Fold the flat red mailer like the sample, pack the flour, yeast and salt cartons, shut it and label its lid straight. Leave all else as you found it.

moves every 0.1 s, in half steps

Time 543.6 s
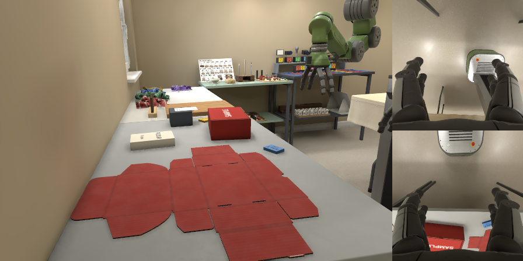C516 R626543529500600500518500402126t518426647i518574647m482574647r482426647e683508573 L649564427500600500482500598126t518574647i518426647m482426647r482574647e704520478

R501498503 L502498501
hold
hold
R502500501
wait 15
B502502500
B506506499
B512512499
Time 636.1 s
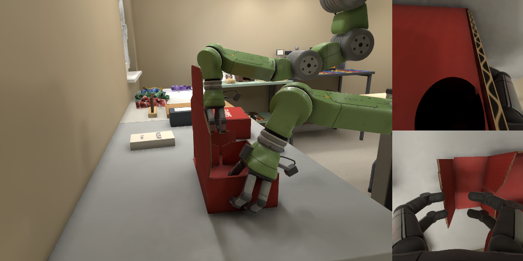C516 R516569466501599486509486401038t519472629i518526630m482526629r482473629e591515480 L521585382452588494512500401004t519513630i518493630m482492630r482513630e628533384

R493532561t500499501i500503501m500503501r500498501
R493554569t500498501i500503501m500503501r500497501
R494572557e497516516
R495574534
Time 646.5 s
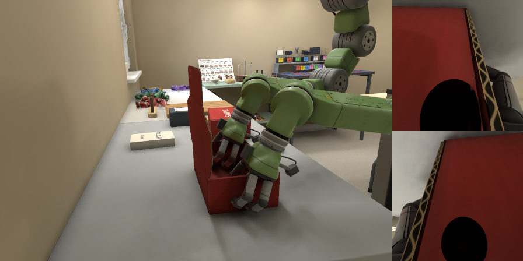C516 R514584440452588495509500400011t519485628i518512627m482510627r482487629e612531477 L521585382452587493514500401004t519513631i518493630m482493630r482513630e627533384

hold
Ri500501500
R502550501
R504554501
hold
R503554503
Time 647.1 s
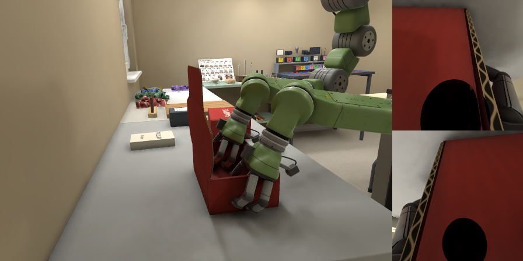C516 R514584440452588495509499400012t519485629i518513627m482511627r482487629e611531477 L522585382452587493514500401004t519513631i518493630m482493630r482513630e627533384

R503554503
hold
R503554503
R503558503
R503560503
hold
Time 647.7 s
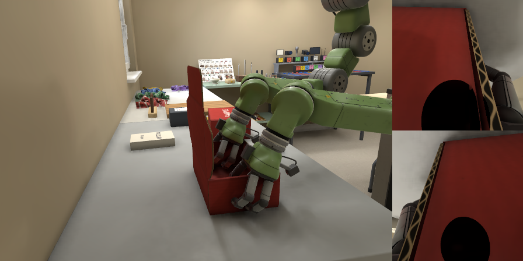C516 R514584440453588495509499400012t519485629i518513627m482511627r482487629e611531477 L522585382452587493514500401004t519513631i518493630m482493630r482514630e627533384

hold
R501536503500494506500t500501500r500503499
R499514502501488504500t500500499r500501500
R500496500499490502500t500499500i500501500m500501500r500499500
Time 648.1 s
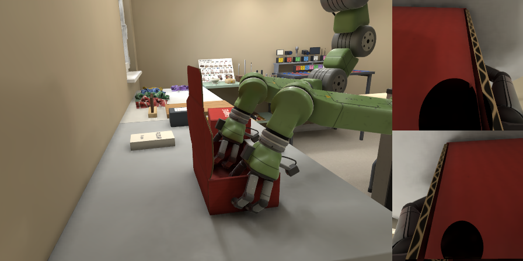C516 R514584440455589494513500401013t519484629i518513627m482511628r482485630e611531477 L522585382452588493514500401004t519513631i518493630m482493630r482514630e628533384

R500482500499494497500t500498500i500502500m500502500r500499500
R500478500499498496500t500498500i500503500m500503500r500499499
R497484501t500501501i500500503m500503502r500500501
R497496501500500500500t500504500i500498501m500498501r500504499
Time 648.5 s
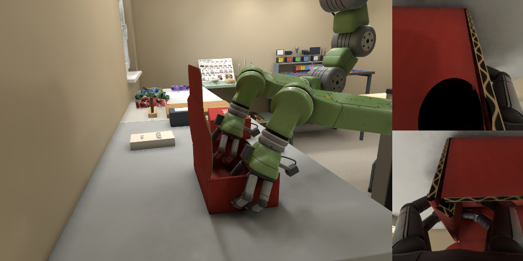C516 R514581440458590494514500401018t519483630i518517629m482514629r482483630e610529476 L521585382452588494513500401004t519513631i518493630m482493630r482513630e628533384

Rt500509497i500489496m500489496r500513494
R498506499t500513493i500482490m500482490r500520488
Rt500513493i500483490m500483489r500519488
R501504496t500512494i500488494m500485491r500518489
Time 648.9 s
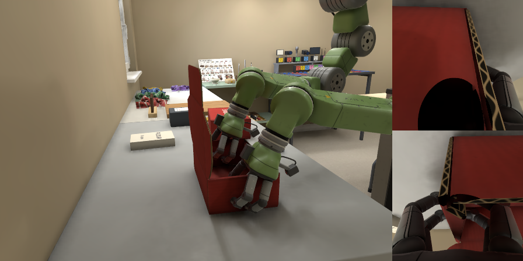C516 R514581441458590494514500401005t519488628i518509627m482509628r482488629e610529477 L521585382452588494513500401004t519513631i518493630m482493630r482513630e628533384

R501504496
hold
hold
hold
R495508494499500508500t499510494i500490495m500487492r500515491
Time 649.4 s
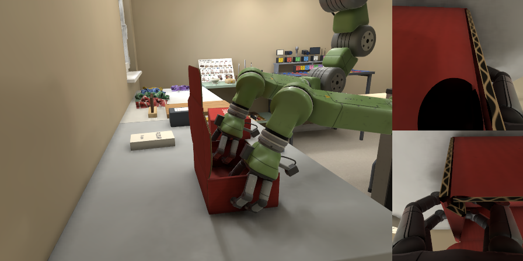C516 R514581441458590494515500401005t519489629i518509627m482509628r482488629e610530477 L521585382452588493513500401004t519513631i518493630m482493630r482513630e628533384

R493514496497500516500t499508495i500492496m500489493r500513492
R495522496498500514500t499507497i500494498m500491495r500512494
R496530499i500495499m500492495r500511494
R498538499t500506498i500494498m500492496r500510495
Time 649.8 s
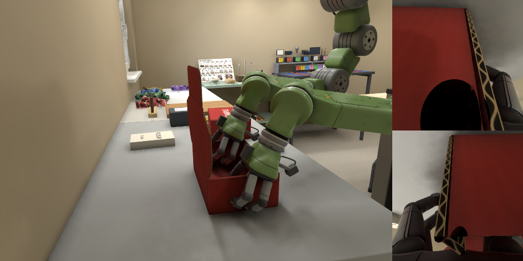C516 R513582440450586493515500401005t518488628i518509627m482509628r482488629e613531478 L521585382452587493513500401004t519513631i518493630m482493630r482513630e627533384

R499546497i500495498m500493497
R501550498t500505498r500509496
R501554498t500505499r500509497
Ri500496499m500494498
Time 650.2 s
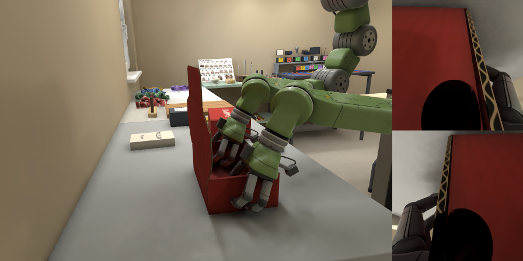C516 R513584440450586493514500401005t518488628i518509627m482509627r482488628e613531478 L521584382452587493513500401004t519513631i518493630m482493630r482513630e627533384

Rr500509497
hold
hold
R500540500t500503499i500498499m500497499r500505498 L501516504t500493496i500510494m500510494r500489494
